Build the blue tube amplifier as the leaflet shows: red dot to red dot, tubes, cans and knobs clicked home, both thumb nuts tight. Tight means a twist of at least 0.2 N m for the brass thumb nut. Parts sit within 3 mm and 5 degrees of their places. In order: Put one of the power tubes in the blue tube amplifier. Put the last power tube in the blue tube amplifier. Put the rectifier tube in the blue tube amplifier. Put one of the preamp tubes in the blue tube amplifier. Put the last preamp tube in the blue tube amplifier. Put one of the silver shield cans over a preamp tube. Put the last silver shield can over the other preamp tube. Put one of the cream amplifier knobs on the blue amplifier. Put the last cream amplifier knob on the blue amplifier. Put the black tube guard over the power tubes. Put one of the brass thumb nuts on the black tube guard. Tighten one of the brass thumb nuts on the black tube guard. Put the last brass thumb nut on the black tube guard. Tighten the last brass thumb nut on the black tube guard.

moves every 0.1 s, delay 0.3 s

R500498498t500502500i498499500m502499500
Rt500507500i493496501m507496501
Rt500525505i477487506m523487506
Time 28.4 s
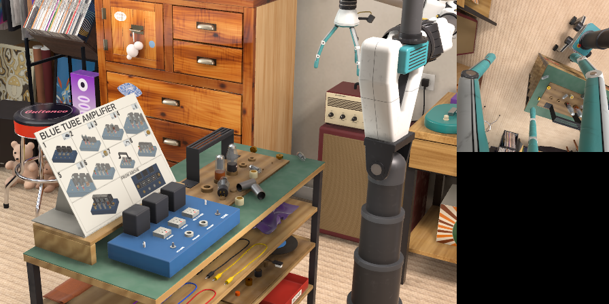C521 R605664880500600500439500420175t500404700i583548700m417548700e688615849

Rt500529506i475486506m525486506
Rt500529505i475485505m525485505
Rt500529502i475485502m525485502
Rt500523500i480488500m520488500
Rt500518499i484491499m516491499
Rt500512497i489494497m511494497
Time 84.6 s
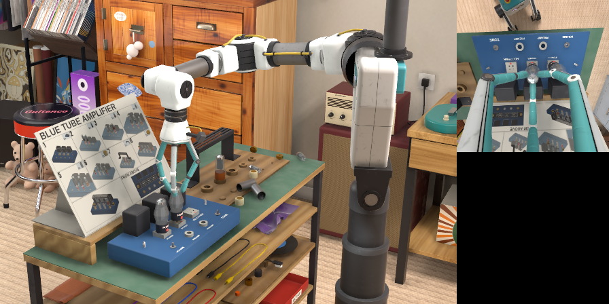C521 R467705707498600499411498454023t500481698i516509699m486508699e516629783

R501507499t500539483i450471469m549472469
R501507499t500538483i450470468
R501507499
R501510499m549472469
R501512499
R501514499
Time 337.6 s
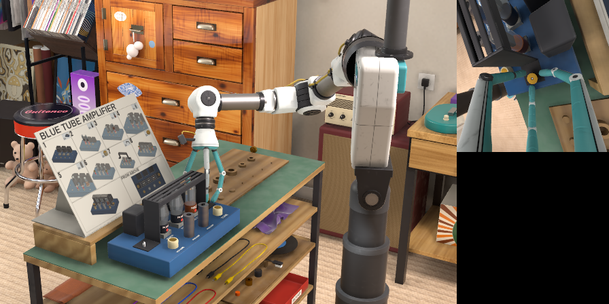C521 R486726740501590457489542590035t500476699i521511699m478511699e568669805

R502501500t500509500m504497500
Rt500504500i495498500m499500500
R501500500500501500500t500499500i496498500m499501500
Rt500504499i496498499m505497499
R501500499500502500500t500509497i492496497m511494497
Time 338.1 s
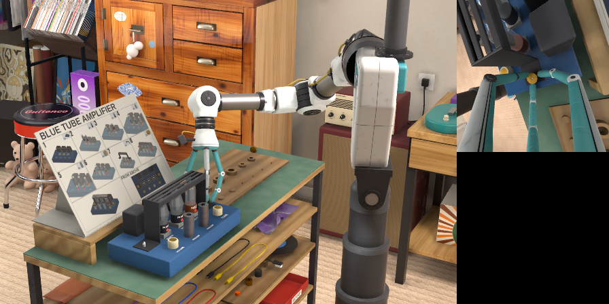C521 R487727740501590457489542590023t500483700i516509699m483510700e568669805

Ri494497497
R502500499500510499500
R504500498500531497500i492496497m509494497
R506500498500552496500t500507498i491496497m510493496
R507501496500566497500t500508498i489495497m511492496e546498513
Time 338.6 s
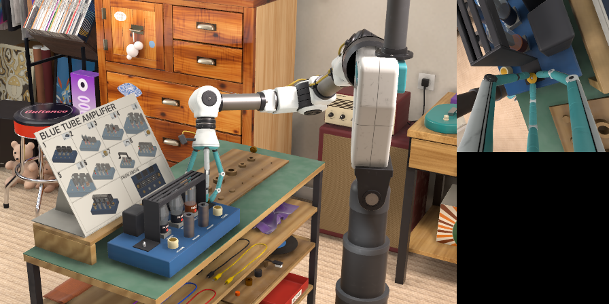C521 R487727740500590457492543590019t500486698i514507699m485509699e569669805

R507501494499571498500t500509498i487496496m510490496e545506506
R506501493497574498500t500510497i484497495m509489496e537515496
R504500493496568498500t500510497i481499494m507486497e526520490
R502500495496549498500t500511497i478500493m505483497
Rt500513496i478498493m503481497
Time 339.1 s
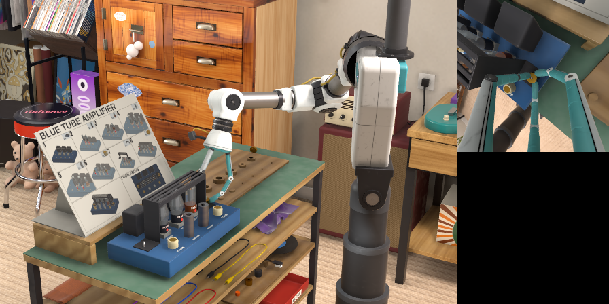C521 R487727740472591469561542567016t500487698i516502699m492512697e583670808

Rt500514495i477499492m502478496
Rt500515494i477499491m503475495
Rt501516494i476499491m504473494
Rt501517494i475499491m504471494
Rt500512496i485497494m506484496
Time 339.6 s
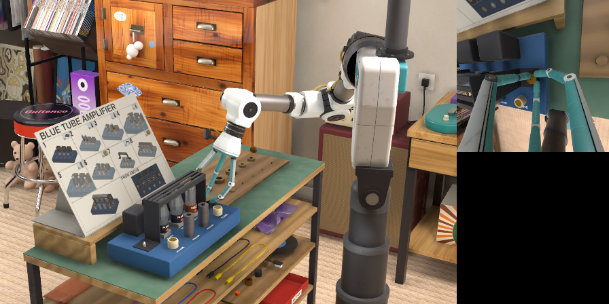C521 R487727740463590479584543535013t500488698i512501698m495513697e586674805

R499499496t500503499i496500499m501496499
R499499496500500501500t500499500i501500500m499500500
R499499496501499501500t500498500i501501500m498500500
Rt500497501i501501500m497500501
R499499497501498500500t500496501i501501500m496500501
Rt500492501i505506500m490499502
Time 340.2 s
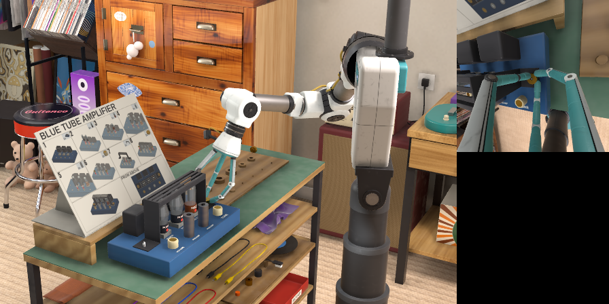C521 R487726740462590480583543535017t500488697i515502698m496516696e586674805

R500500497500498500500t500489501i505508500m486500503
R500500498500492501500i504507501m484500504
R499500500502471502500t500497501m483499504
R497500502503450502500t500501501i500502501m483497504
R495500504502436502500m485498503e479486507
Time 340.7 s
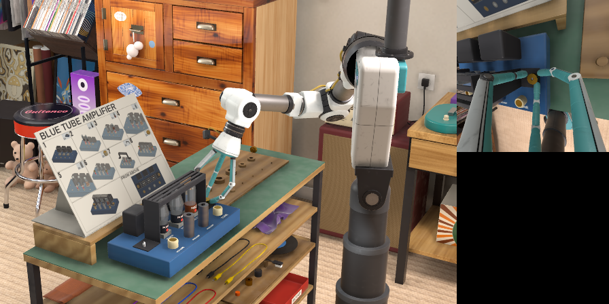C521 R487726740463591480583542537029t500477699i520509699m490516697e585674805

R493500503501430502500e468493499
R492500501500427504500e460499492
R492500499500430505500i504498501m497502501e457500488
R495500498500449505500i505499501m499502501
Ri505501502m505501500
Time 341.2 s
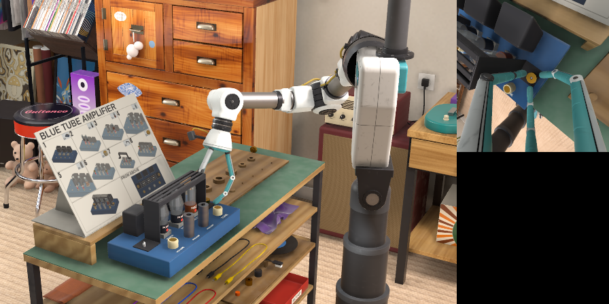C521 R487726740486591461530541586036t500477700i517512698m471507700e576669807

Ri504502502m506502500
Rm507502500
R500499498500498500500i502503501m507504499
R500499498m506504499
Rm505504499
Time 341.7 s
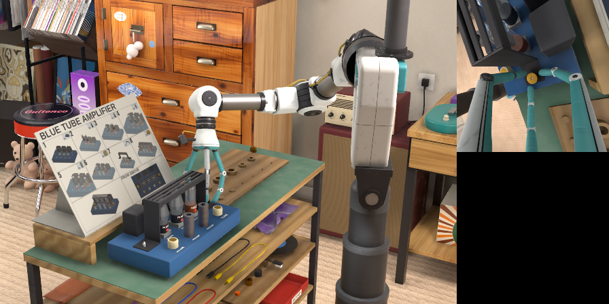C521 R487726740500591458489542590036t500477700i521510700m474509701e568669805

Rt500504500i497500501m504498500
R501500499500501500500t500505500i495499500m504496500
R501501499499502499500t500505500i495498500
Rt500505500i494498500m504496500
R501500499500502499500t500501500i495499500m500499500
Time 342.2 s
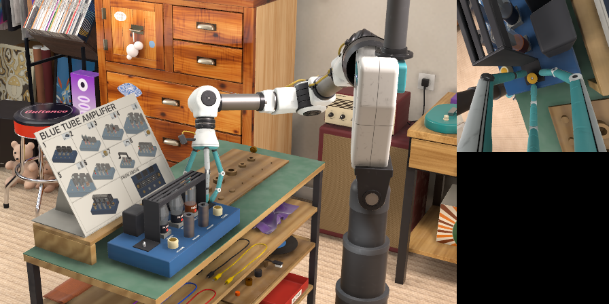C521 R486726740500591458488542590028t500480700i519510700m483511700e568669804

Rt500502499i498500499m502498499
R500500498500502500500t500508497i492497497m509494497
Rt500509497i492497497m510493497
R501500498500507499500
R503500498500526497500i493496498
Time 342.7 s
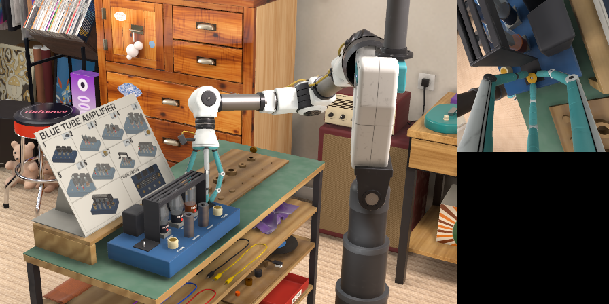C521 R487727740501591457490542590022t500482699i515507699m485510699e568669804

R505500497500548496500t500506499i491496497m510493497
R507500496499564497500t500507498i489495496m511492496e546498513
R508501494499571499500t500508498i488496496m511491496e547506506
R506501493498573498500t500509497i485496495m509488496e539514498
R504500492496571497500t500510497i482498494m507486496e528520490
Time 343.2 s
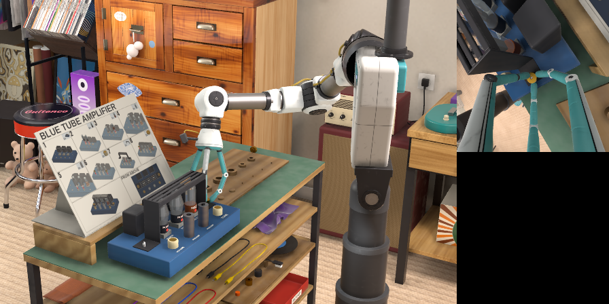C521 R487727741490591459519542589017t500486698i514505699m488511699e573669806

R502500494496553498500t500511497i479499494m505484497
R500500496497532499500t500512496i479497493m503482497
Rt500513496i478498493m502479497
Rt500514495i478498492m503476495
Rt500515495i477498492m504474495
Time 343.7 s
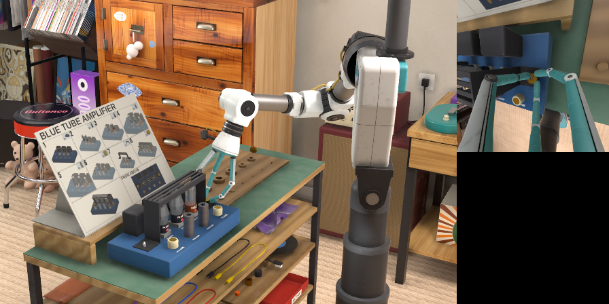C521 R487727740463590478582542538014t500488698i513502698m496514697e586674805

Rt501516494i476498491m505472494
Rt500512495i483496493m508483495
R499499496500500500500t500504499i494500498m502493499
R499499495500499500500t500499500i501500500m499500500
Rt500498500i501501500m498500500
R499499496500498500500t500497501i501501500m496500501
Rt500496501i500502500
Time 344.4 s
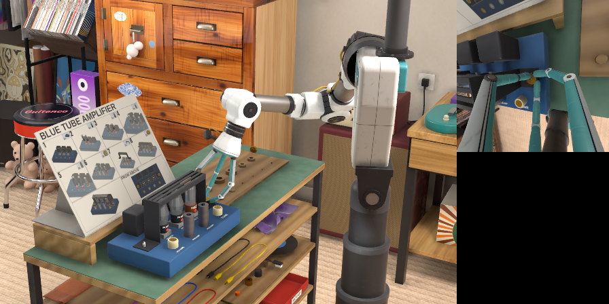C521 R487727740463590480584542534014t500488697i513501698m497515696e586675805

R500499497501498501500t500492501i504505500m490500502
Rt500489501i505508500m486501503
R500499498501495501500t500491502i505508501m483501504
R499500500502476501500t500497501i502505501m482499504
R497500502503454502500m483497504
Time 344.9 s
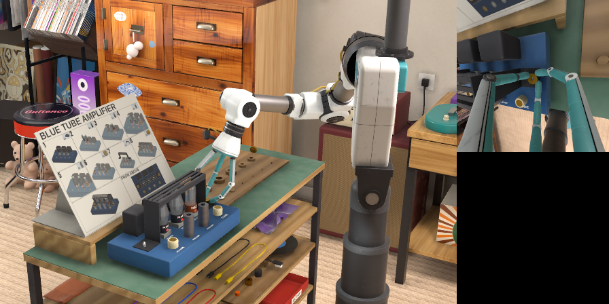C521 R487726740463591479583542536023t500481698i518505699m495517696e586675805

R495500504502438502500m485497503e482484509
R493500504500430502500m487499503e471491502
R492500502500427503500e461498494
R492500499500428505500m497501501e456500489
R494500497499445505500i505499502m508501499
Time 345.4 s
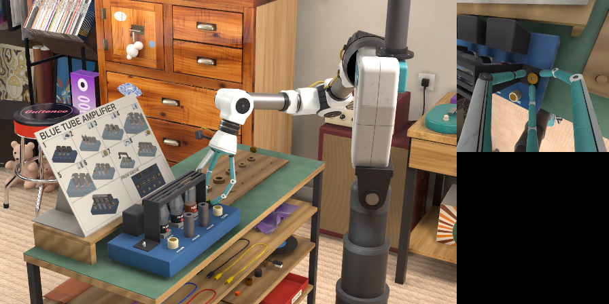C521 R487726740472591470563541566036t500476699i519513699m476509700e583671807

R498499497499467504500m509500499
Rm510501498
Ri503502501m507502498
R501499499i503503501m503502499
hold
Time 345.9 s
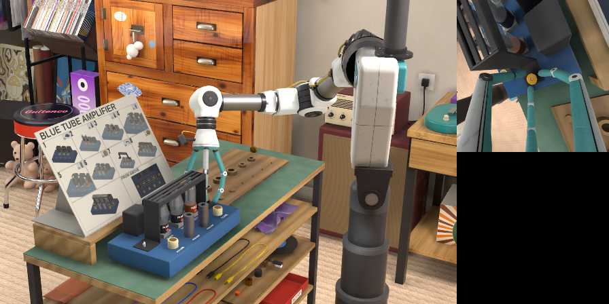C521 R486727740500590457491542590035t500476699i520510699m476510700e568670804

Rt500501500i499501501m500500501
Rt500507500i496499500m505497500
R501500500501501500500t500510500m508495500
R501501500t500504500i495498500m504497500
R501500500500502499500i495498500m499501500
R501500499500502499500i496498500
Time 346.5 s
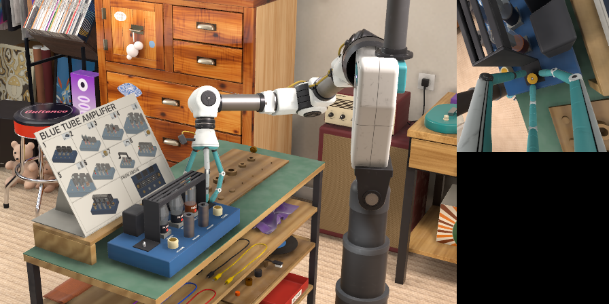C521 R486726740500590457488543590031t500478699i520510700m481511699e568670804

R501500499500502499500t500506499i496498499m507496498
Rt500509498i494497498m511494497
R501500499500504499500
R503500498500522498500i493497498m508495498
R505500498500544497500i493496497m507494498
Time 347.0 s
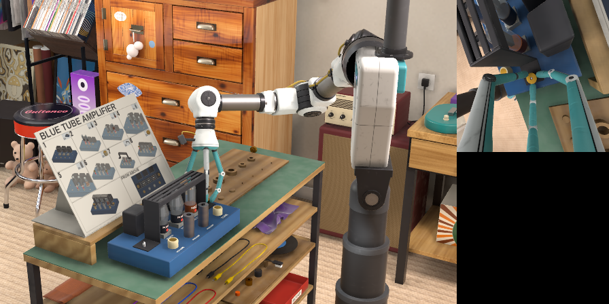C521 R486727740500590457490542590023t500482699i514507699m483510699e568670804

R507500497500561497500t500506498i493497497m508494497
R508501495499570498500e546500510
R507501493498573498500t500506498i490498497m509492497e539506503
R505500492496573497500t500507498i489497496m508490497e529515494
R502500493496557498500t500508498i488495496m507489497
